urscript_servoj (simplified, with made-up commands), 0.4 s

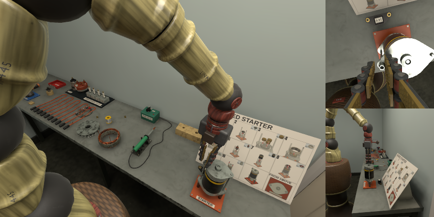R joints 32 0 29 103 0 48 156, 442 -257 210, 0 0 -100, -15 -99 0, 19. Torso joints 205. Base. Camera 40 -297 710, 69 41 -60, 52 -85 2
servoj([0.5612, 0.0068, 0.5057, 1.7904, 0.0036, 0.8399, 2.7294])
rq_move(219)
set_torso([0.205])
set_base([0.000, 0.000, 0.0000])

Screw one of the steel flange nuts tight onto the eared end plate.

servoj([0.5602, 0.0039, 0.5077, 1.7927, -0.0013, 0.8400, 1.8493])
set_base([0.000, 0.000, -0.0001])
